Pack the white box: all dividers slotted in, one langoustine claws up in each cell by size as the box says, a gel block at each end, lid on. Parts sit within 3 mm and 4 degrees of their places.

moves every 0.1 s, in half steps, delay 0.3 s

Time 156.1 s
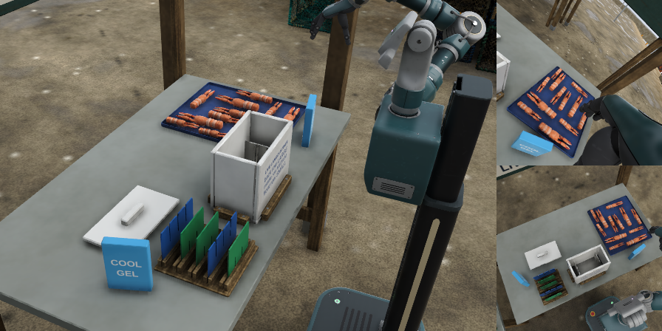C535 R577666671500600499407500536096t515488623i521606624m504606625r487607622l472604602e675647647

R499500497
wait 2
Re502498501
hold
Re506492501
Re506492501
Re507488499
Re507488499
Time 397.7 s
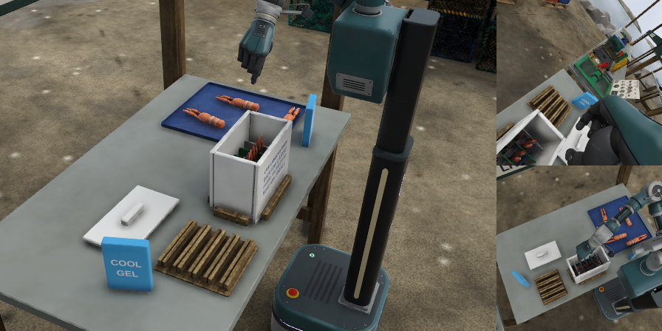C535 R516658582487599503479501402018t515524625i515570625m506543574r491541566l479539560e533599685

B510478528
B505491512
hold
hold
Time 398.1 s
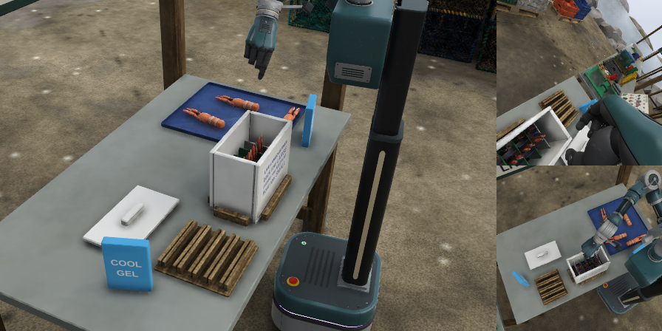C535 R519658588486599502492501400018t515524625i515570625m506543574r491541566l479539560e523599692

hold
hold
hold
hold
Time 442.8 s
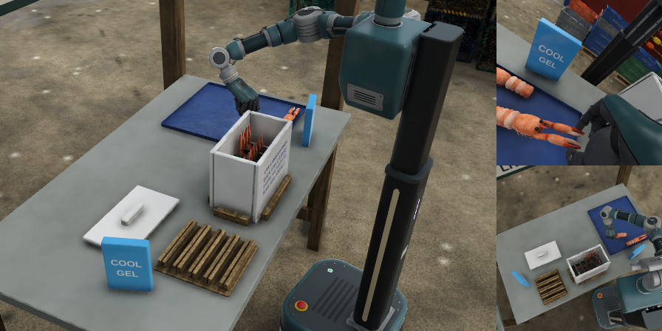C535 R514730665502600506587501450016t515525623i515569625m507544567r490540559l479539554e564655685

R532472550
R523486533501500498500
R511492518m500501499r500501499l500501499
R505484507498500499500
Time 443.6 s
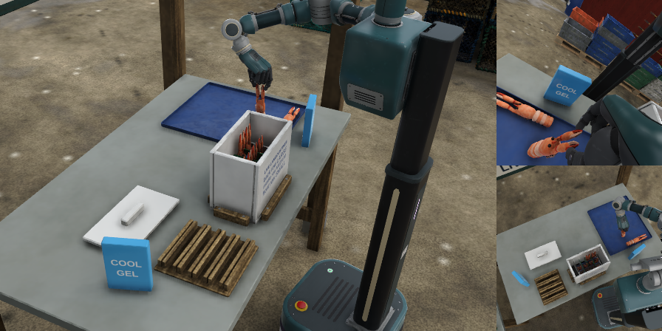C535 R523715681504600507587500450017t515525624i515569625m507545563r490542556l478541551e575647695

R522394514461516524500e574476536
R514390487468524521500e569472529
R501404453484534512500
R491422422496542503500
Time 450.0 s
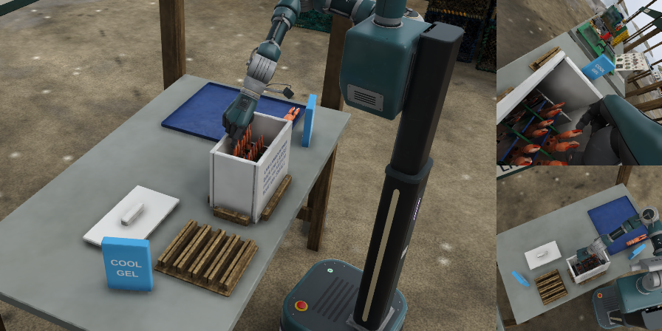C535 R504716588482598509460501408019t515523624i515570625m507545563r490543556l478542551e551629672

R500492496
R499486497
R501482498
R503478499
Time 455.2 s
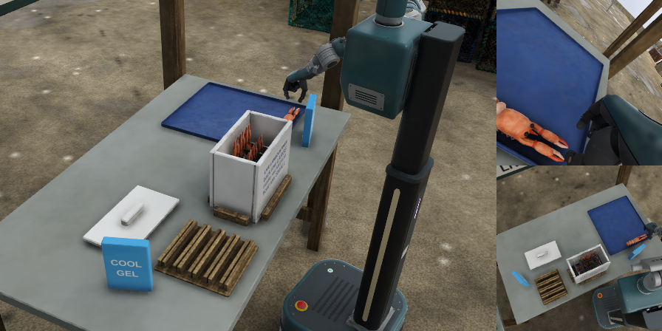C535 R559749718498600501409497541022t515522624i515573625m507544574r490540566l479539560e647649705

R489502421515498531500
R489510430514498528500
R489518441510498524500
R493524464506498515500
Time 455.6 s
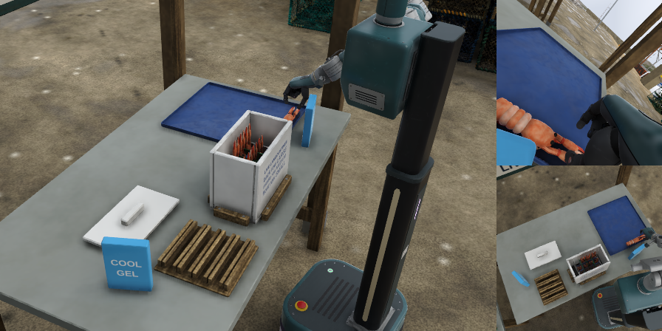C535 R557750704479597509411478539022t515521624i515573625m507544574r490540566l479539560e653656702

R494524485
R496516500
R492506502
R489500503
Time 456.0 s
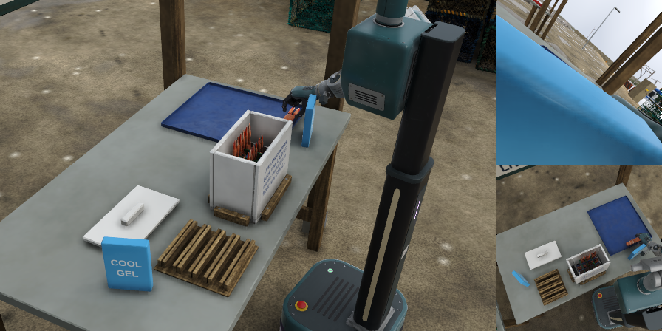C535 R555754696469594513413466537022t515521624i515573625m507544574r490540566l479539560e652663700

R487498502
R489498503
R492496502
R496486500
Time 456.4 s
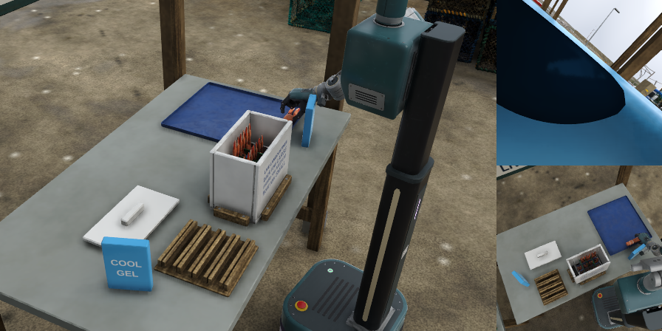C535 R553755697469594513413466537022t515521624i515573625m507544574r490540566l479539560e650664700

R503476504499498497500
R510474531494498485500
R516478562491496472500e498446515
R514482574488494468500e485442519
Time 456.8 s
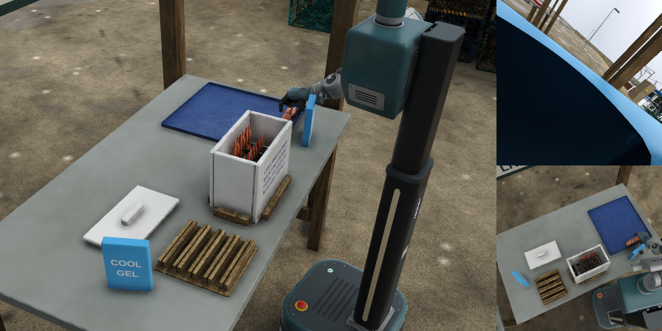C535 R552753698469594513413467537022t515521624i515573625m507544574r490540566l479539560e650663701

R509488569487494470500
R510494560488496473500
R508494548489496478500
R507494533494498483500
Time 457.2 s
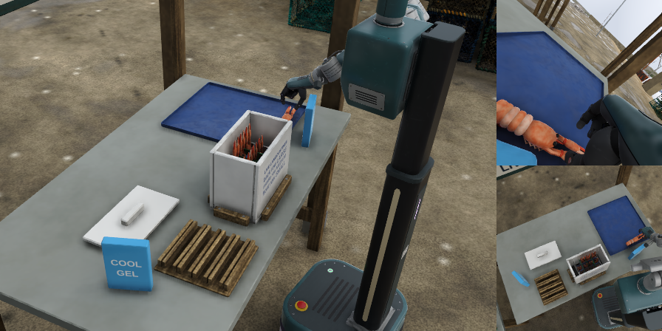C535 R556750713490599504407489535022t515521624i515573625m507544574r490540566l479539560e648652704

R504494518
hold
hold
R502500497
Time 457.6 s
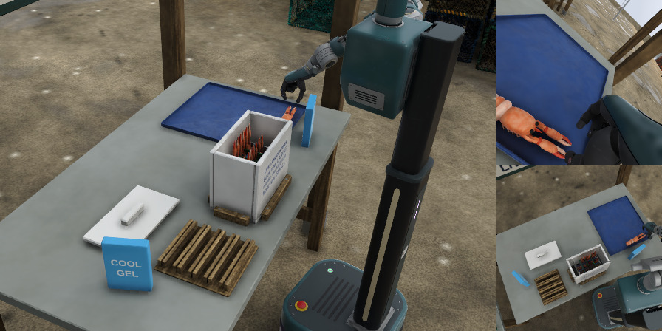C535 R557749720500600500406500534022t515521624i515573625m507544574r490540566l479539560e642645707

hold
R502504497500498500500
R505514496
R507528495500496500500
R507538495
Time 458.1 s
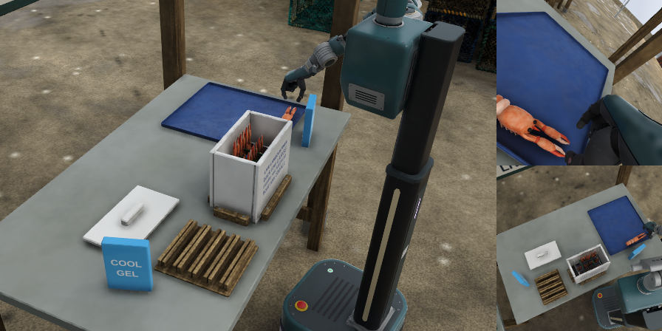C535 R557749720500600500406500534022t515521624i515573625m507544574r490540566l479539560e642645707

R507540495500498500500
R503534495
R501522498
hold
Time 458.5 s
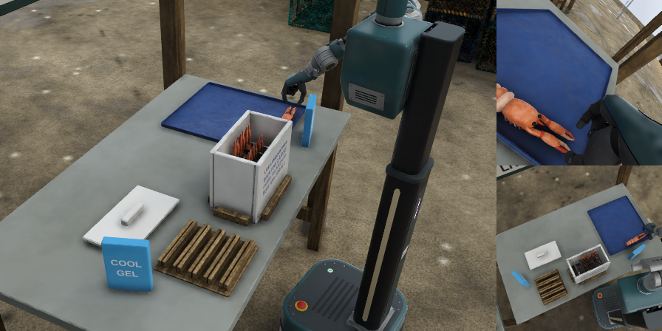C535 R559755719500600500405500532022t515521624i515573625m507544574r490540566l479539560e641650707

hold
hold
hold
hold
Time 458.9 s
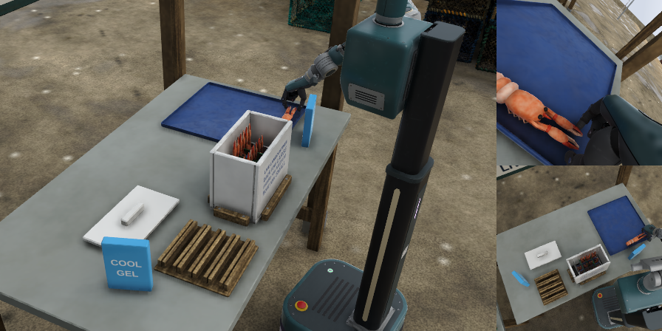C535 R559759719500600500405500532022t515521624i515573625m507544574r490540566l479539560e640652706

hold
R499498497
R499496497
hold
R501498498
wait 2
Rt500505500i500496500
hold
Ri500496500
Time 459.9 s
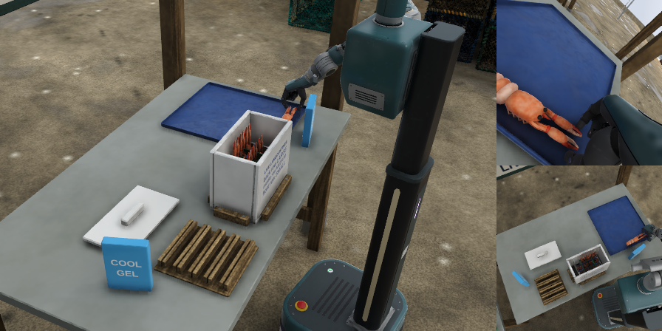C535 R559759719500600500405500532022t515521624i515573625m507544574r490540566l479539560e640652707

Rt500501500i500499500
Rt501505499i501494499m500500499r500500499l500500499
Rt501509498i501490498m500500497r500500497l500500497
R498478495t501511498i501489498
R499438490497500501500t501511498i501489498m500500497r500500497l501500497
R494398478495500502500t501512498m500500497r500500497e533440498
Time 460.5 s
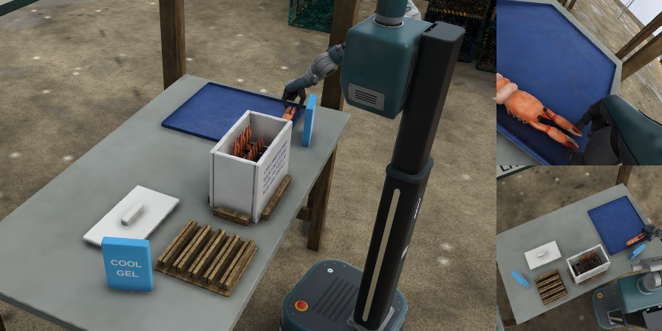C535 R559759719500600500405500532017t515524624i515570625m507544573r490540565l479539559e640652707

R491378463492500502500m500500497l501501498e554450489
R486378444492498502500m500500497r500500497l500500498e557470484
R479384427492498502500e545482484
R474400419492498502500i502489497m500500497r500501497l500500498
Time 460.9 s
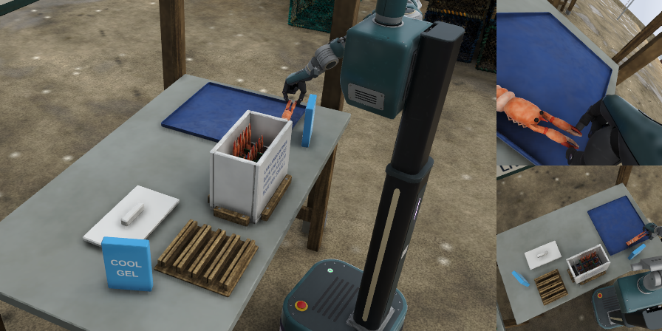C535 R558745717499600498405500532016t515526624i515569625m507544569r490540561l479539556e647643706

R472422418492500502500
R476450427m500500497l500501498
R480472438497500501500
R486488455t501511497m500501498r500501499l500501499
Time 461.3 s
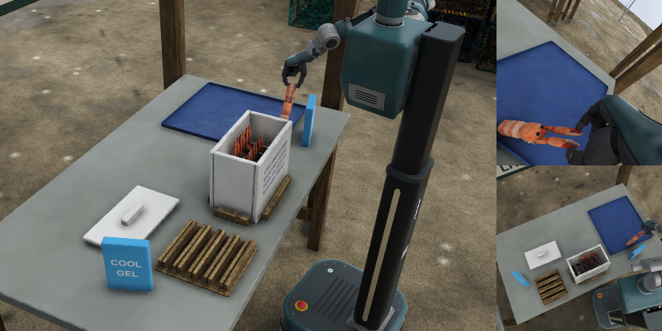C535 R553722701497600492405500532016t515526624i516569625m507544565r490541558l479540553e653640703

R492492473
R497484485501500498500
R499470486508500498500r499501499l500501499
R491454475519498495500
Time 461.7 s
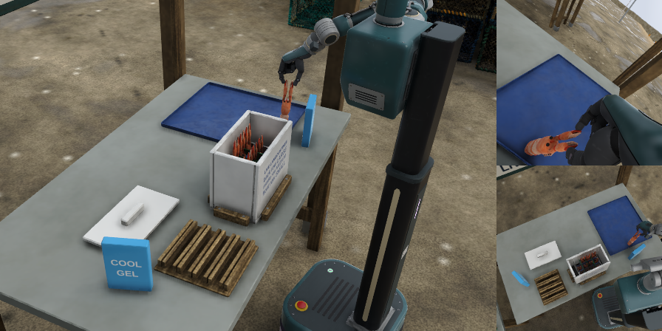C535 R550718692497600491405500532016t515526624i516569625m507545563r490542557l478541552e651640704

R484440459531496490500
R471420440540494486500e423466523
R459398429545488486500e389448523
R450394426538480489500e384440515
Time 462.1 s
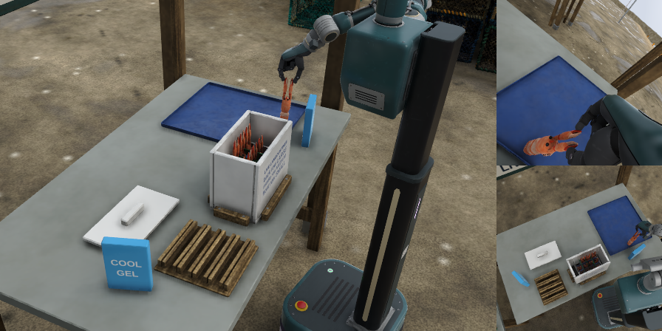C535 R549711689499600499405500531016t515526624i516569625m507545563r490542556l478542551e647638706

R444412432522472494500e406448505
R438426438505468498500e429450495
R431430439500464500500e438454493
R427426434500460500500e435456489
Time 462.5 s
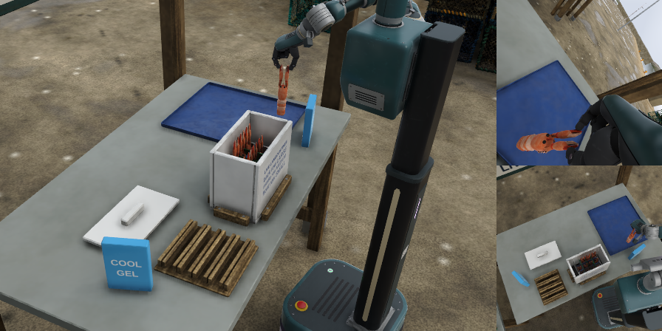C535 R540692677506596526402500521016t515526624i516569625m507545563r490542556l478542551e625628709

R424426430500458500500e434458486
R427430425499458502500e438462484
R432432421499456502500e440464480
R441438412500454500500e438466477
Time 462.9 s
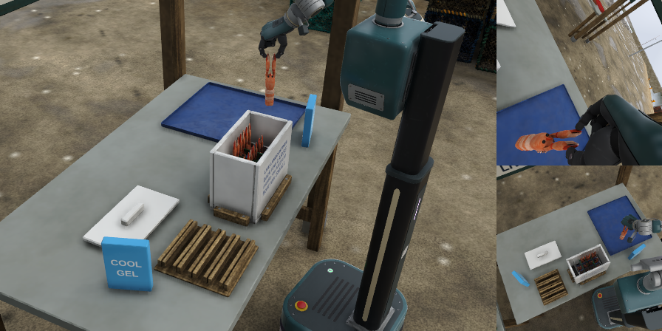C535 R526678665499596528400501496016t515526624i516569625m507545563r490542556l478542551e611618707

R451444404500452500500e437472474
R461456393499450502500e438478472
R471466388499450502500
R483474383500450500500
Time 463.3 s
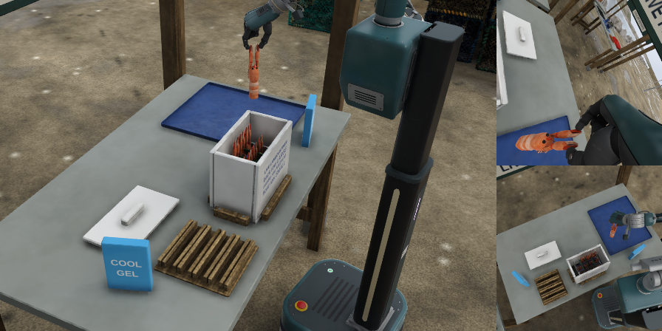C535 R512665649491596526406501465016t515526624i516569625m507545563r490542556l478542551e598611701

R495484378500448500500
R500492376498450499500
R505498377497454501500e433502460
R501500379499458502500e431500452
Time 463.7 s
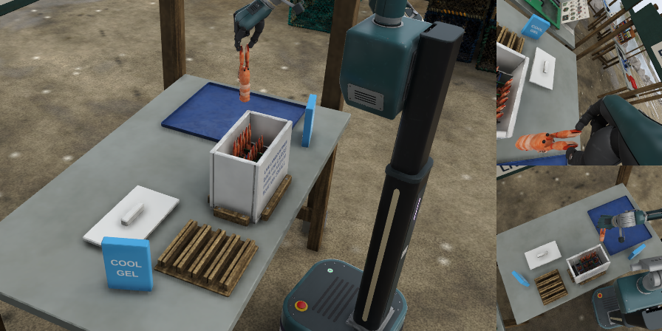C535 R506658627482596521424501435016t515526624i516569625m507545563r490542556l478542551e584608695

R497504382500464500500e427502443
R489510388500472500500e427506438
R482512396498480499500e434506438
R482512414499486502500
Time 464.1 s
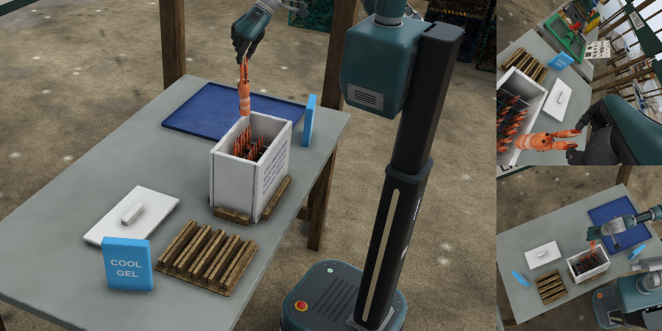C535 R506658602476596515448500415016t515526624i516569625m507545563r490542556l478542551e570608685

R482510433
R487506454500498500500
R491504472
R496502486
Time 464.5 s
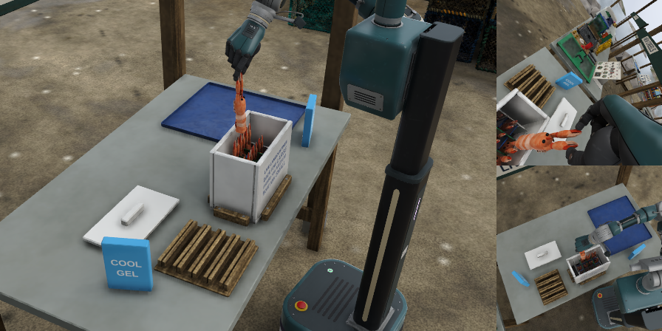C535 R503661583475596511460500408016t515526624i516569625m507545563r490542556l478542551e558609673

R500502496499500502500
hold
hold
hold
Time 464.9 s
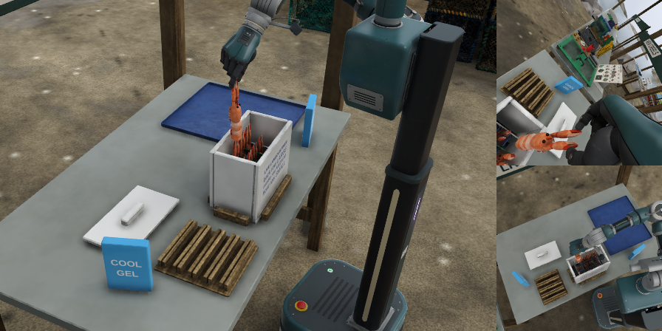C535 R501662578475596511460500408016t515526624i516569625m507545563r490542556l478542551e556609670

hold
hold
hold
hold
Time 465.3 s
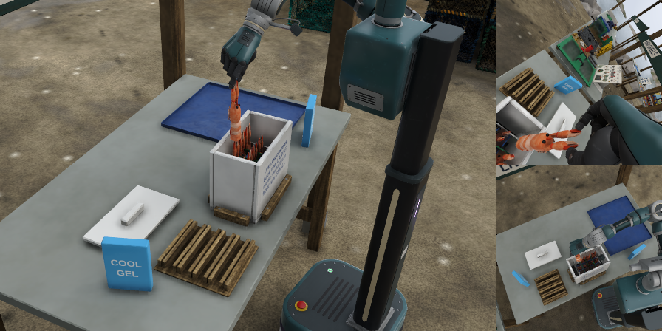C535 R501662578475596511460500408016t515526624i516569625m507545563r490542556l478542551e556609670

hold
hold
hold
hold
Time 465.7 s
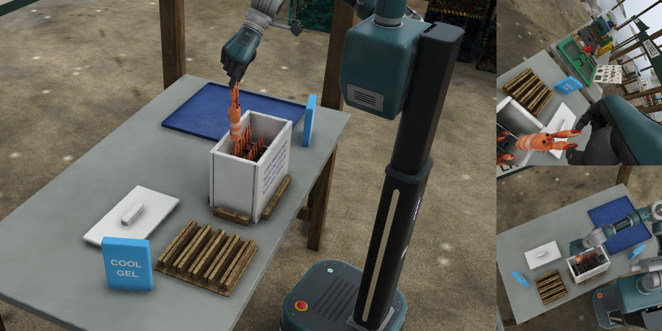C535 R501662578475596511460500408016t515526624i516569625m507545563r490542556l478542551e556609670

R502500497t502511498r500501500
R501502498
R499508497502500501500
R497514498
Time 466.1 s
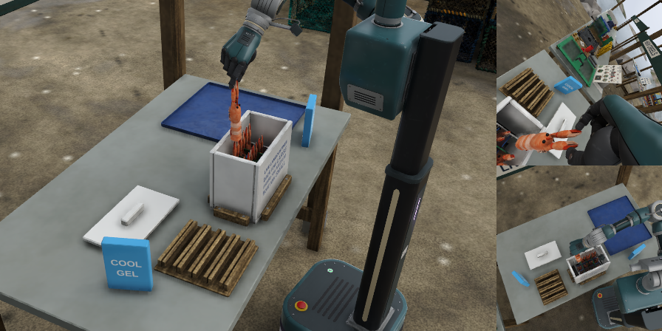C535 R501662578475596511460500408016t515526624i516569625m507545563r490543556l478542551e556609670

R495524497501500503500
R493532496501500503500
R495544497503500504500
R495550497e490518497
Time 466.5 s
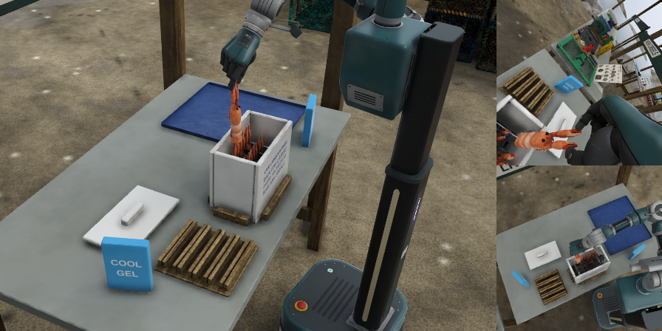C535 R500664578474596511460500408016t516525625i516568625m507545563r490543556l478542551e555610670

R497562498501500503500e489524499
R497568498e488532498
R499574497
R501578498
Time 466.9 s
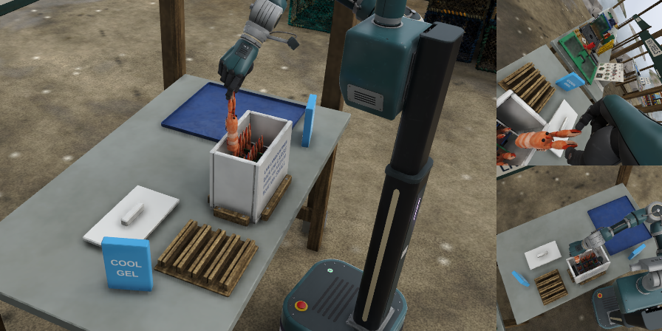C535 R499673578472595512460500408016t516525625i516568625m507545563r490543556l478542551e553614669

R503580499
R501580498
R501576498
R501572498e492546498
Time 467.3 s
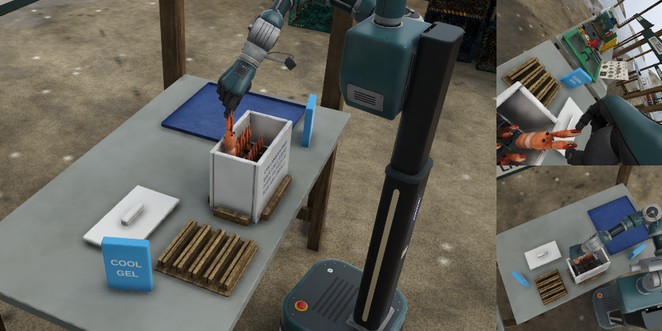C535 R498688578472595512460500408016t516525625i516568625m507545563r490543556l478542551e550623669

R501566498
R501558498e498558503
R501548498t500511497
R502538501500502500500e505554507
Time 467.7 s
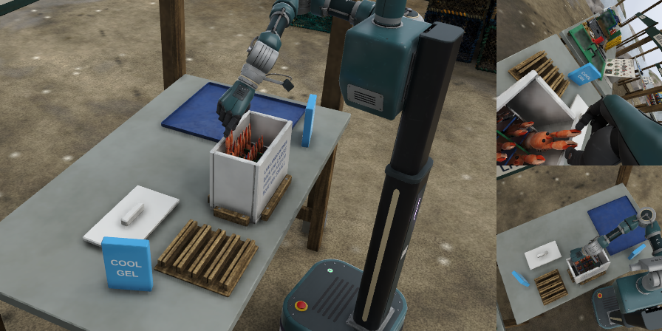C535 R498704578472595512460500408016t516525625i516568625m507545563r490543556l478542551e548633668

R501526498
R501518498
R501510498
hold
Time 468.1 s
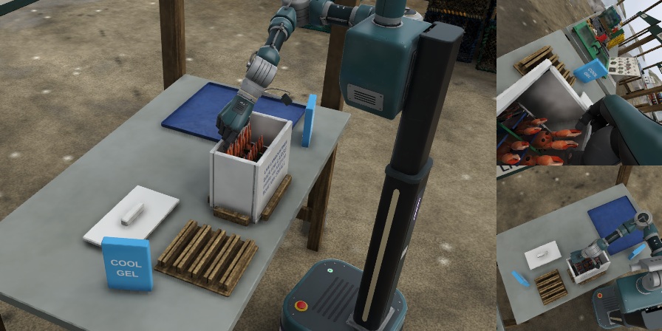C535 R499714578472595512460500408016t516526624i516568625m507545563r490543556l478542551e549644669

R503502499
hold
hold
hold
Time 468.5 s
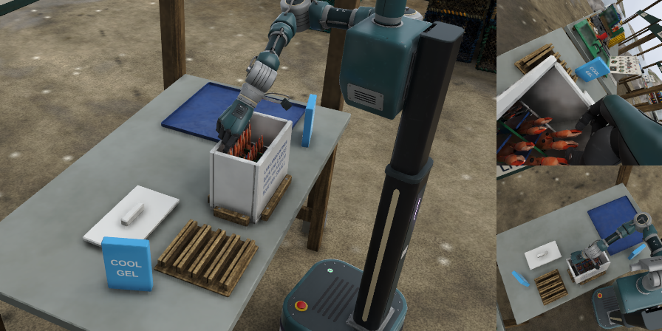C535 R498715578472595512460500408016t516526624i516568625m507545563r490543556l478542551e548645668

Rt500506499i500495499
Rt501500500i500500501
R499500497t500499500i500501500
R499498497t500498500
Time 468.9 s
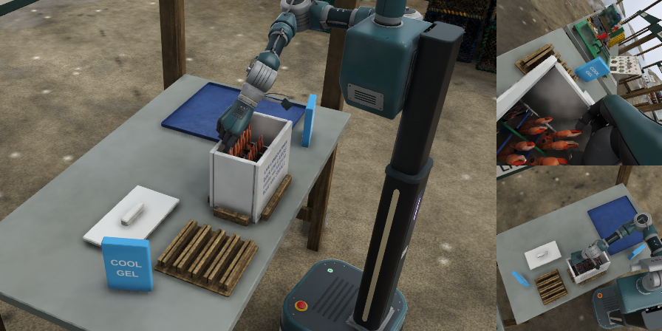C535 R499715578472595512460500408016t515526624i516568625m507545563r490543556l478542551e549645668

R500494496t500499500i500500499
R502486497
R502480497
R501478498t500501500
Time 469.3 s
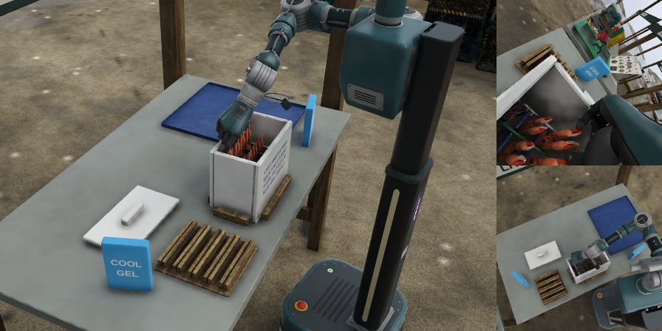C535 R498715578472595512460500408020t515523624i515571625m507545563r490543556l478542551e548644668

R501480498t500500499i500499500m500500501
R501484498t500499500m500499504r500499502l500499501
Ri500500501m500498507r500498506l501498505
Ri500501501m500499507r500499504l501499504
